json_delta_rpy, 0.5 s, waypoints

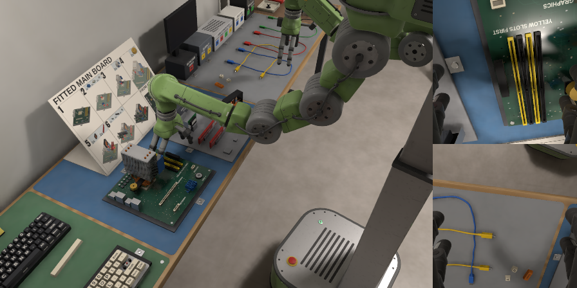R 476 -236 161, 0 0 -100, -34 94 0, 126, tips 18 -74 147, 18 74 147, -18 74 147, -18 -74 147. L 547 360 47, 1 0 -100, 2 100 0, 126, tips 22 77 145, 18 -74 147, -18 -74 146, -18 74 147. Base. Camera -144 958 930, 46 -56 -69, -78 -63 -2

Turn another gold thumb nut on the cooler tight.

{"right": {"position": {"x": 3.2, "y": -0.2, "z": -1.7}, "rotation": {"roll": 0.0, "pitch": 0.2, "yaw": 0.0}}, "left": {"position": {"x": 2.9, "y": -0.7, "z": -1.5}, "rotation": {"roll": -0.1, "pitch": 0.2, "yaw": 0.6}, "thumb": {"thumb_x": -4.0, "thumb_y": -2.0, "thumb_z": 1.0}, "index": {"index_x": 0.0, "index_y": -0.9, "index_z": -0.4}, "middle": {"middle_x": 0.0, "middle_y": 0.2, "middle_z": -0.1}}, "base": {"forward": 0.6, "left": 0.1, "turn_left": -0.1}}
